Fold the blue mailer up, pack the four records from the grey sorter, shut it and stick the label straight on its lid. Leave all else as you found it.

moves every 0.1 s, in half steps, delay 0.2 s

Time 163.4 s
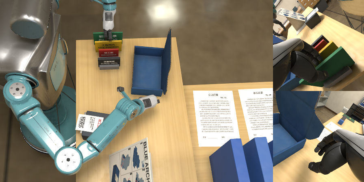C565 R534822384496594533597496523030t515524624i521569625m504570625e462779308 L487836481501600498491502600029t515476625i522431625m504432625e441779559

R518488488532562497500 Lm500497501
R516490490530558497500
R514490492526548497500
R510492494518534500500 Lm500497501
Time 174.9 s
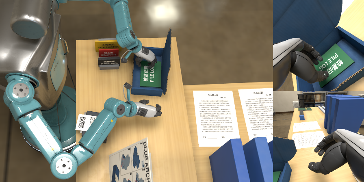C565 R540817380530577557589500454030t515524624i521569625m504570625e457788307 L533838439496600500400496507030t516475624i521431625m504431625e492793511

L441456545500564498500
L441456545500566500500
L439460545498566500500
L435466547498566500500e438460577
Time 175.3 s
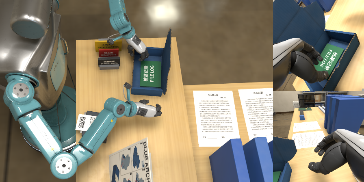C565 R540817380530576557589500454030t515524624i521569625m504570625e457788307 L522829448499600501412498548030t515475624i521431625m504431625e484788528

L431476549498566500500e433462569
L427492549498562500500
L427506551498558500500
L429516549500554500500
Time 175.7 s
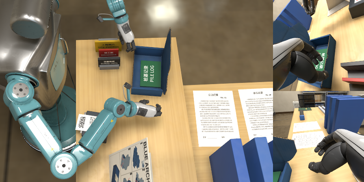C565 R540817380530576557589500454030t515524624i521569625m504570625e457788307 L508823457500600500443500582030t515475624i521431625m504431625e472780544

L431522547500550502500
L439522541500542502500
L449520533500534502500
L470512521500520502500
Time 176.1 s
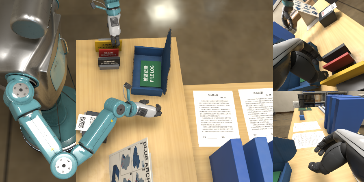C565 R540817380530576557589500454030t515524624i521569625m504570625e457788307 L493826467500600500477500597030t515475624i521431625m504431625e457777553

hold
hold
hold
L498518500500502500500
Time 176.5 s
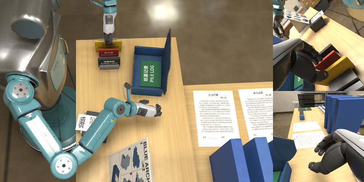C565 R540817380530577557589500454030t515524624i521569625m504570625e457788307 L488828471500600500489500599030t515475624i521431625m504431625e451776556

L498534500500504500500
L500542500
L502538500
L500536500
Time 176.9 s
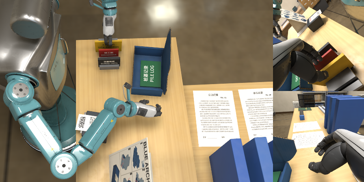C565 R540817380530577557589500454030t515524624i521569625m504570625e457788307 L488833470499600500491500600030t515475624i521431625m504431625e452777556

L500532500
L500520500
L500508500
Lm500499501
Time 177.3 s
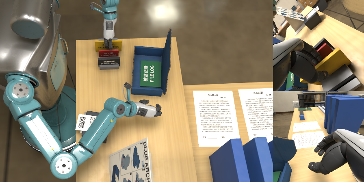C565 R540817380530577557589500454030t515524624i521569625m504570625e457788307 L488840471499600500491500600029t515475624i521431625m504431625e452779555

R500500500
hold
Lt500496500i500504500m500504500
Lm500505500
Lt500496500i500504500m500505500
Lt500496500i500504500m500505500
